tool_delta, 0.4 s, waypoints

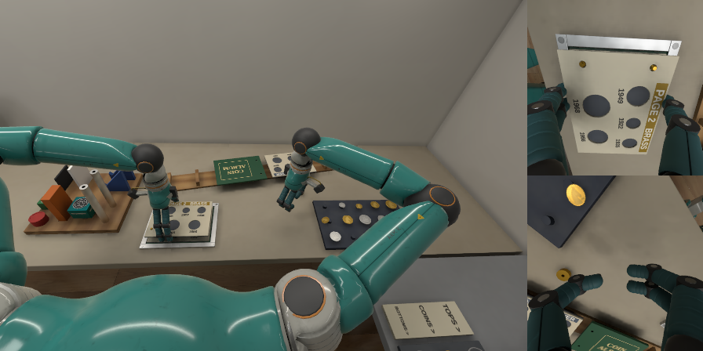R 127 578 497, 0 100 0, -63 0 -78, 29, tips 0 -24 129, 12 23 131, -12 22 130. L -249 612 442, 3 100 -1, -6 1 100, 126, tips 0 74 146, 12 -70 147, -12 -70 147. Base. Camera 651, 4 68 73, 100 -6 0

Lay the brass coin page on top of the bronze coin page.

R500500500500500500499t500500500i500500500m500500500 L501500516500500500486t500470507i500523504m500522504 B500500500
